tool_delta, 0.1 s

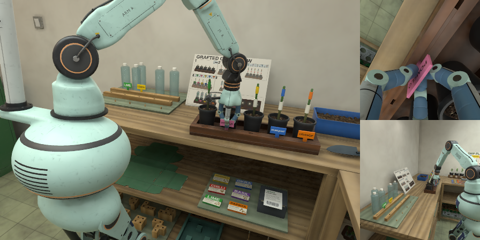R 202 406 934, 0 100 5, 29 -5 96, 0, tips 0 -11 146, 6 4 145, -5 4 145. Base. Camera 474, 1 39 92, 100 -2 0

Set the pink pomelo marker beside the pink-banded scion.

R500500500t500503498i497497498m503498497
